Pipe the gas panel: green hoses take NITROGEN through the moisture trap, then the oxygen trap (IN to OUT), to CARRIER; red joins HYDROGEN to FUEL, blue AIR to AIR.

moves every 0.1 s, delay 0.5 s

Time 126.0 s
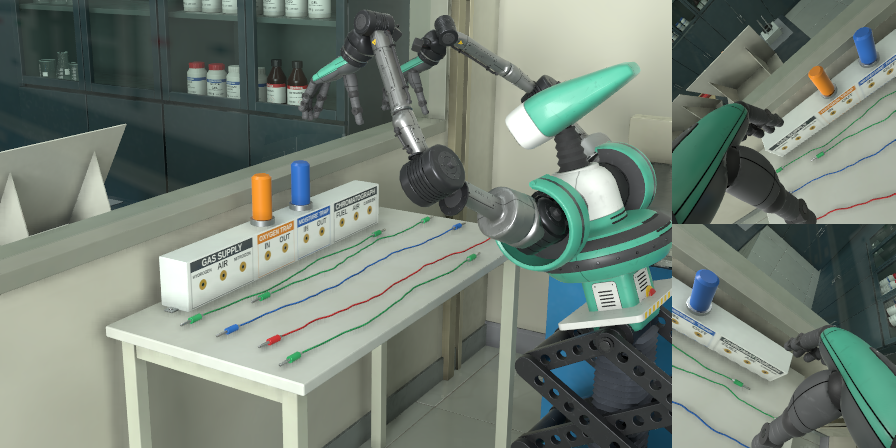C517 R542608857501600500418500558096t515488623i521606624m504606625r487607622l472604602e632603866 L501593751501600501581500442096t515512623i521394624m504394625r487393622l472396602e547610693

hold
R501496499 L501496499
R502489499e501492498 L503490499e495498505
R503481498501500501500e503483496 L504481498501500501500e493493507
R503473497e505476493 L503475498e495485507
R503471498e502475491 L503472498e497481510
R501472499e503474491 L501473499e499479509
R500477501e503475492 L500476500e500479506
R499480501e504476493 L499479501e501480504
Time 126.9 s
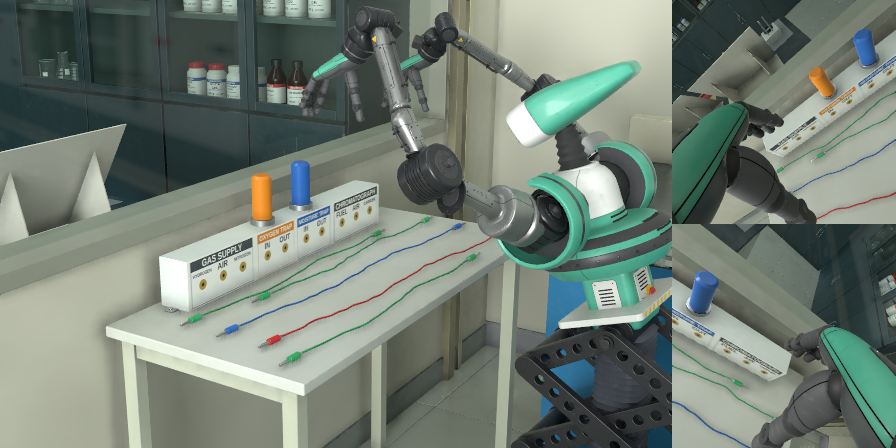C517 R543603857500600500418500558096t515488623i521606624m504606625r487607622l472604602e633600865 L502589751500600501581500442096t515512623i521394624m504394625r487393622l472396602e545609695

R499478500e503476493 L499478501e502480504
R500478500e503476493 L500478500e502479505
R500479500e503477494 L500479501e502480504
R499480501e503477494 L499480501e502481504
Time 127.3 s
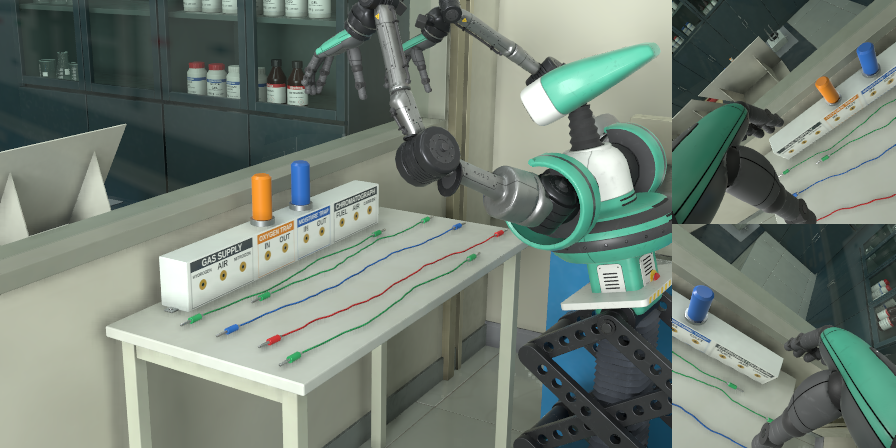C517 R544592856500600501418499558096t515488623i521606624m504606625r487607622l472604602e634589861 L503577750500600501581501442096t515512623i521394624m504394625r487393622l472396602e545600698

R498479501e502476492 L498479502e502480506
R499482502e501478493 L498481501e502481506
R499487502499500499500e501483496 L498486501e502485503
R498494502e501488499 L498493502499500499500e501490498
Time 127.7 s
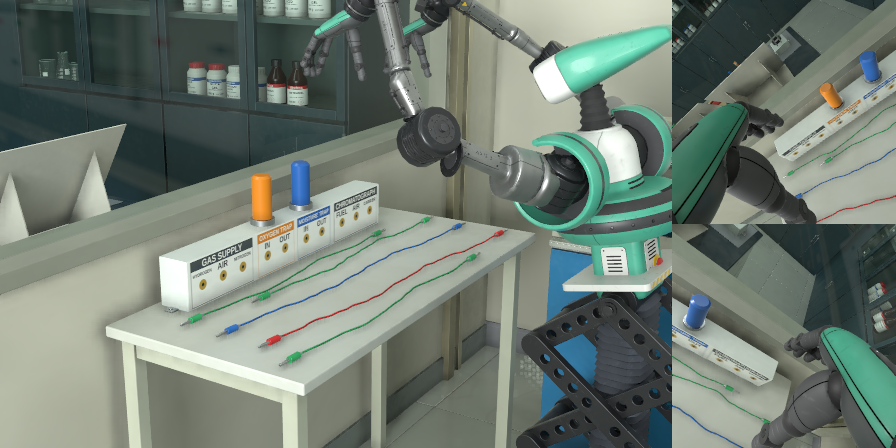C517 R544583856500600501418499558096t515488623i521606624m504606625r487607622l472604602e635581858 L503569750500600501581501442096t515512623i521394624m504394625r487393622l472396602e545593700

Re501494500 L499499502
hold
R500501500
hold
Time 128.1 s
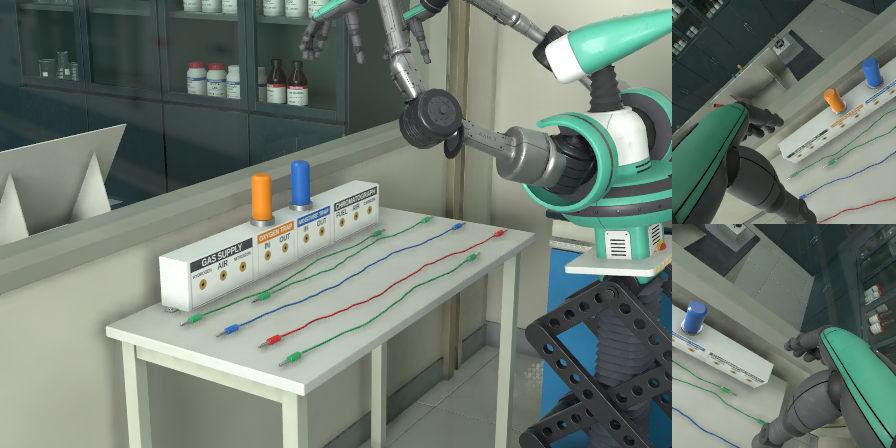C517 R543576857500600501418500558096t515488623i521606624m504606625r487607622l472604602e636571855 L502561751500600501581500442096t515512623i521394624m504394625r487393622l472396602e546585702

hold
B500503501
L501498499 B501513502
B503526504
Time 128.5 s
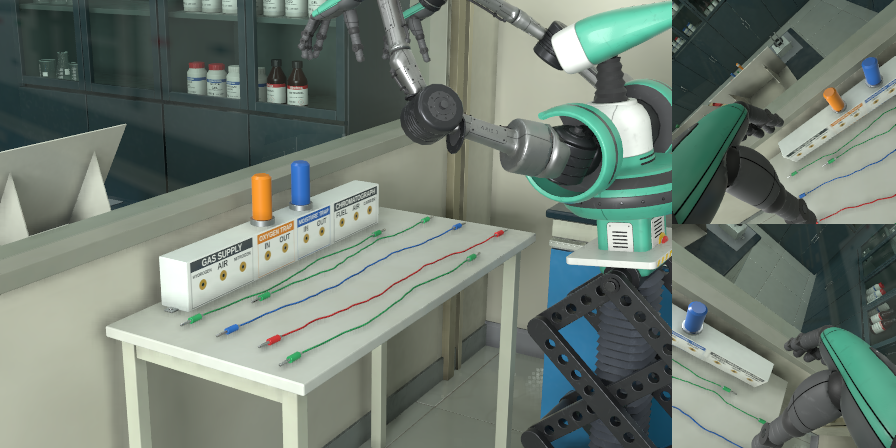C517 R542575857501600500418501558096t515488623i521606624m504606625r487607622l472604602e636569855 L501561751501600500581499442096t515512623i521394624m504394625r487393622l472396602e546583702

B504539507
B505548509
B505553509
B505553509
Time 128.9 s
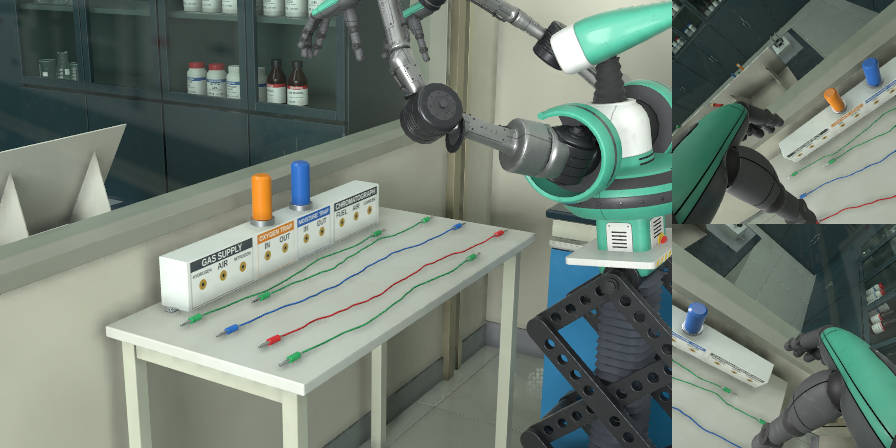C517 R542575857500600499418501558096t515488623i521606624m504606625r487607622l472604602e635568855 L501560751501600500581499442096t515512623i521394624m504394625r487393622l472396602e546583701

B504549509
B504540507
B503529505
B502516503
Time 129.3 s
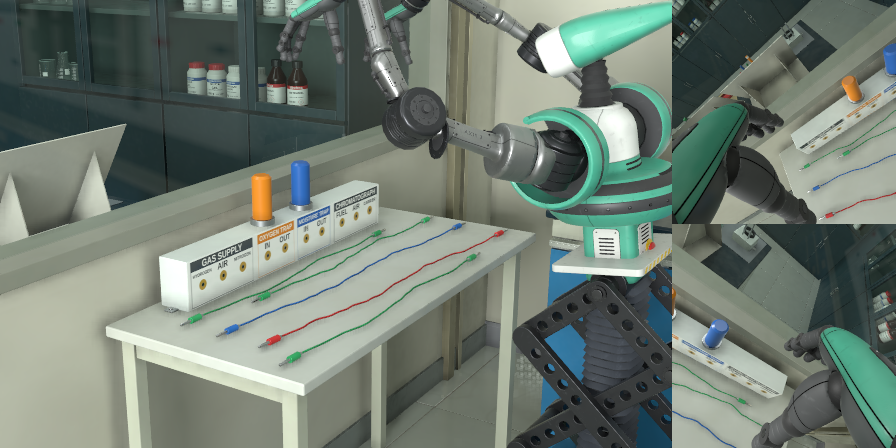C517 R526575838501600500417501556096t515488623i521606624m504606625r487607622l472604602e620568839 L487561731501600500583499444096t515512623i521394624m504394625r487393622l472396602e534583683

hold
hold
hold
hold
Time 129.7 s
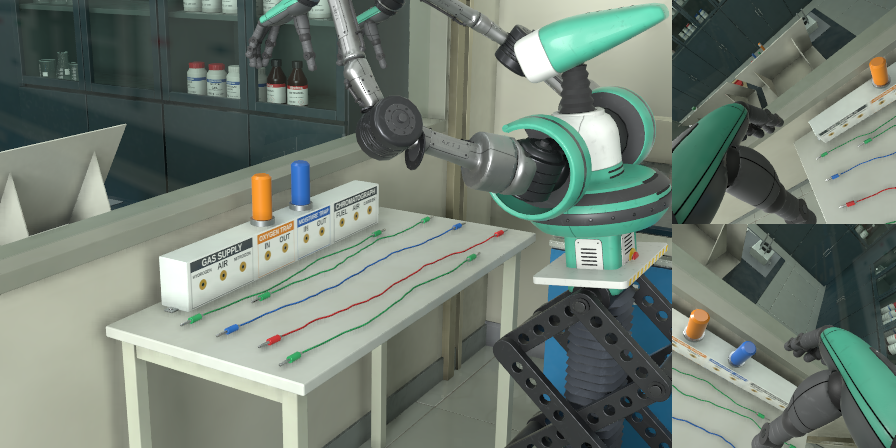C517 R513575822501600500416501554096t515488623i521606624m504606625r487607622l472604602e607568825 L476561714501600501584499446096t515512623i521394624m504394625r487393622l472396602e524583668

hold
hold
hold
hold
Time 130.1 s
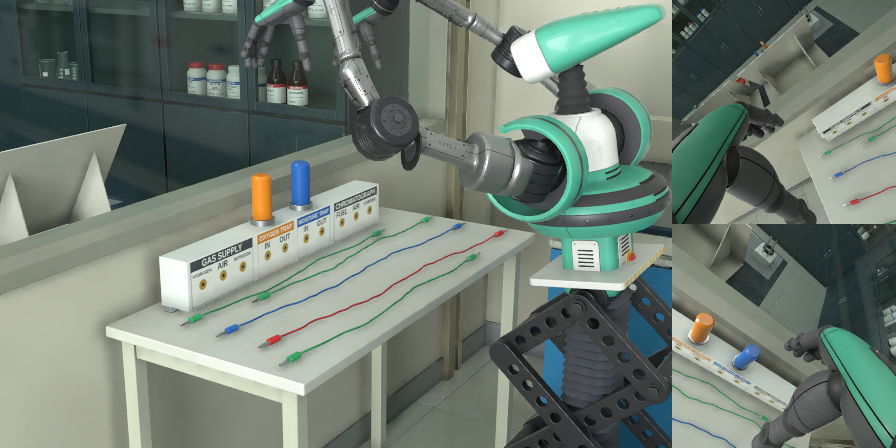C517 R513575822501600500416501554096t515488623i521606624m504606625r487607622l472604602e606568824 L477560715501600500584499446096t515512623i521394624m504394625r487393622l472396602e523583666

hold
hold
hold
Li499500500m500510500r500504501
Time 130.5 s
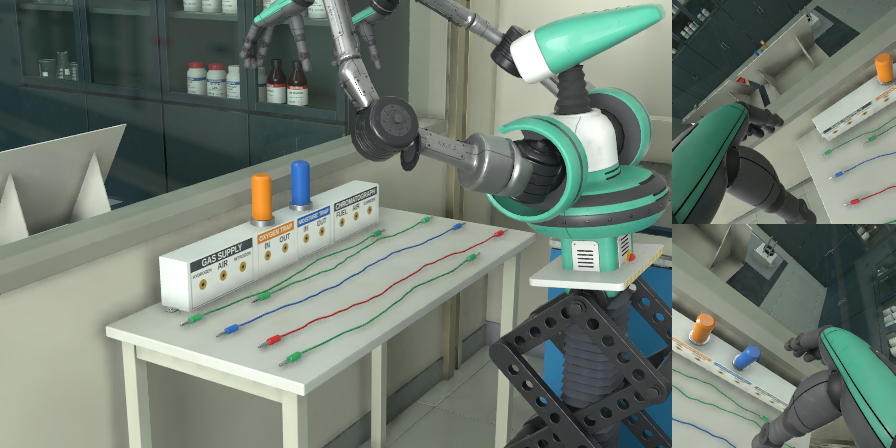C517 R512575821501600500416501554096t515488623i521606624m504606625r487607622l472604602e606568824 L476560714501600500584499446096t515512623i521394624m504394625r487393622l472396602e523583666

Li497500500m500534493r500524499l501512505
Li495500500m501555471r501558481l504543504
Li495500500m502549457r502560455l507563481
Lm502527461r503539450l506550456
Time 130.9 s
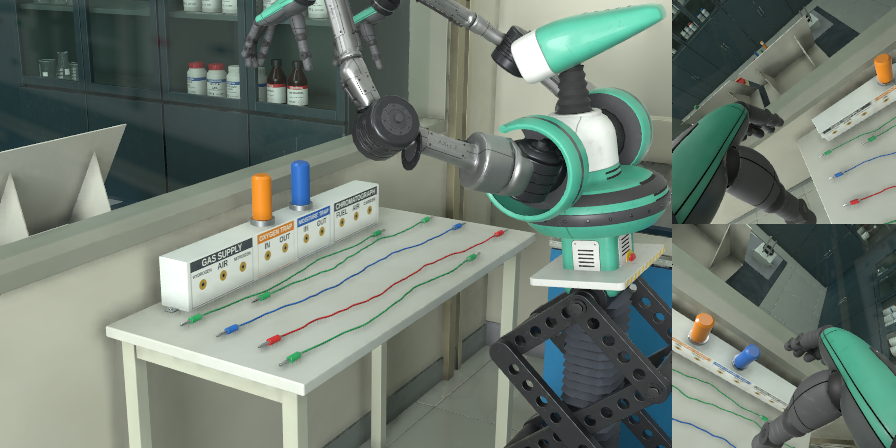C517 R512575821501600500416501554096t515488623i521606624m504606625r487607622l472604602e606568824 L476560714501600500584499446096t515512623i521394624m504394625r487393622l472396602e524582666

Ll503523457
Lm500502493l500502475
Lm500501495r500500497l500500494
Lr500499496l500499496
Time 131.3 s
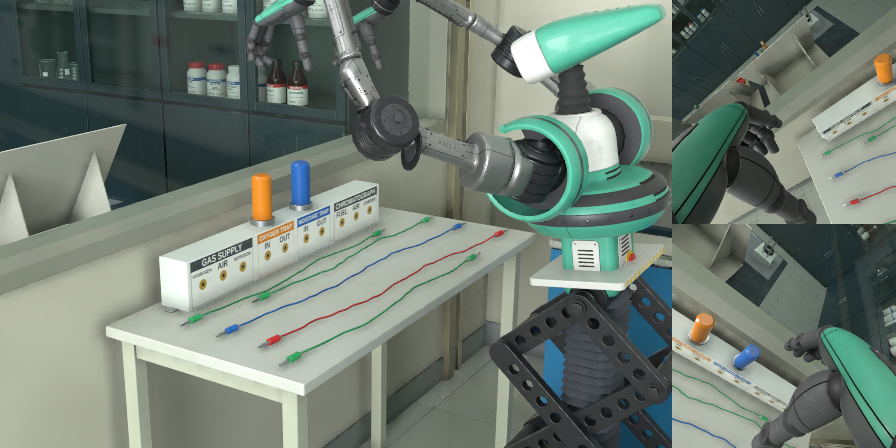C517 R513575821501600500416501554096t515488623i521606624m504606625r487607622l472604602e606568824 L476560714501600500584499446075t515512623i516395624m505448599r488449603l476439605e524582666

hold
Lm500500499l501500498
Ri499500500m500493500r500499500 Ll501500500
Ri497500500m500467494r500480501l501492504
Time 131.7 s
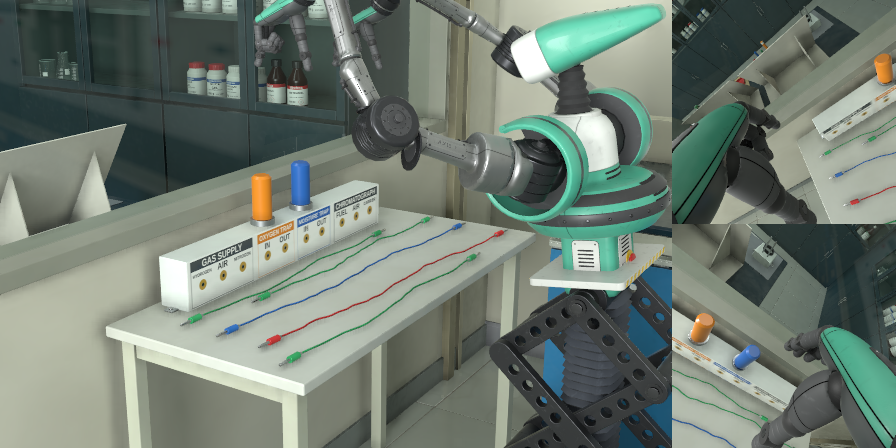C517 R512575821501600500416501554096t515488623i521606624m504606625r487607622l472604602e606568824 L476560714501600500584499446072t515512623i515395624m506456578r490461570l478462562e524582666

Ri495500500m501444473r501448487l503463506
Ri495500500m502449457r502437457l507439486
Rm501472460r502457447l506446460
Rr502485460l505472455
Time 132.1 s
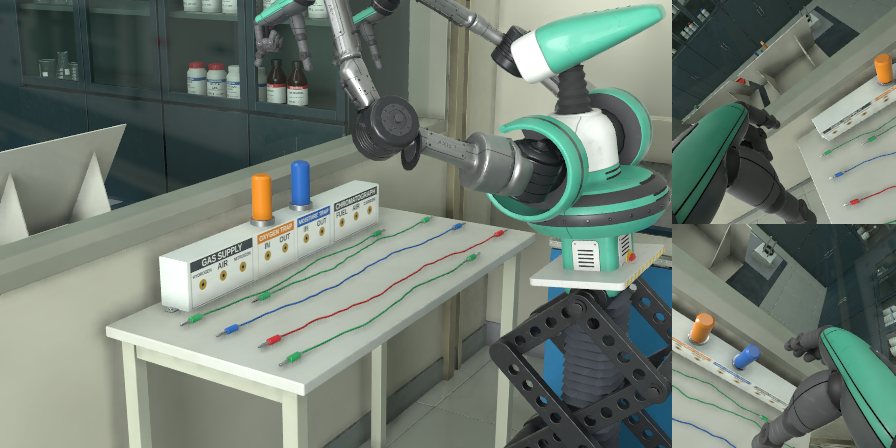C517 R512575821501600500416501554096t515488623i521606624m504605625r487606622l472604602e606568824 L476560714501600500584499446072t515512623i515395624m506457574r490460567l479461560e524582666

Rm501498493r501499486l501496473
Rm501499495r500500498l500500491
Rr500500498
Rr500501497l500500498
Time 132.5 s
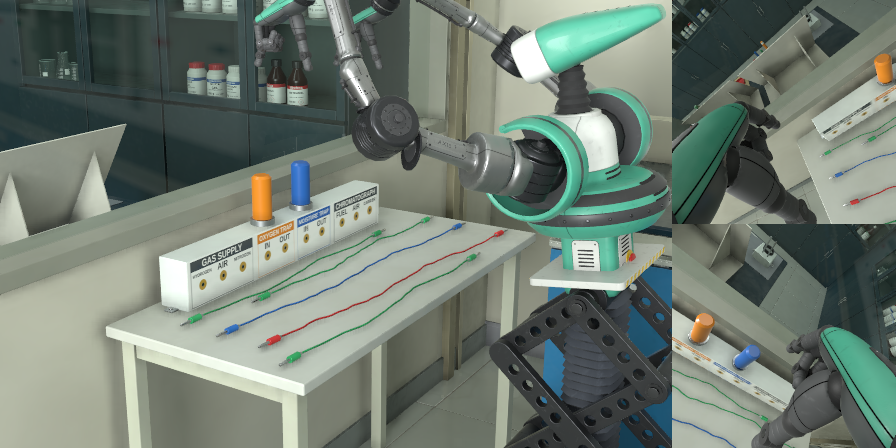C517 R512575821501600500416501554073t515488623i516605624m505547592r489545595l476552601e606568824 L476560714501600500584499446072t515512623i515395624m506457574r490460567l479461560e524582666

Rr500500498
R499500499r500500499l500500498
R497502497498500502500r500500499l500500498
R493504493495499504500
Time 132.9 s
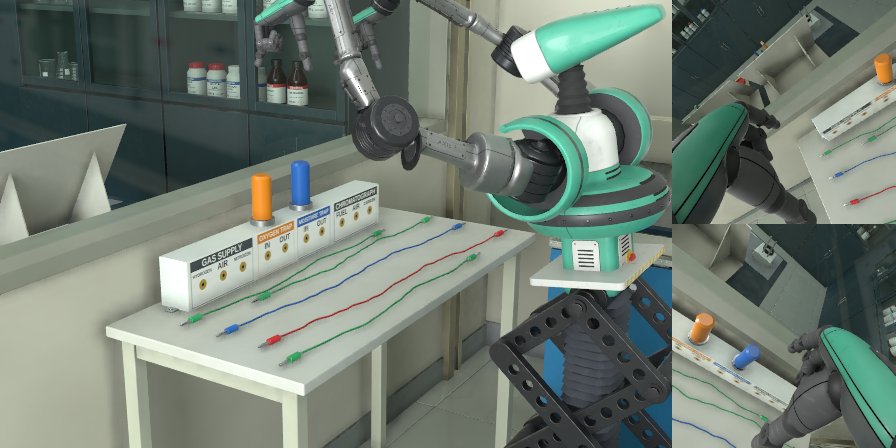C517 R512575821501600500416501554072t515488623i515605624m506544577r490540569l479539563e606568824 L476560714501600500584499446072t515512623i515395624m506457574r490460567l479461560e524582666

R489506489491498505500
R485508484488498507500e500506504
R482509479484499509500e501508506
R480509474480499511500e501510508
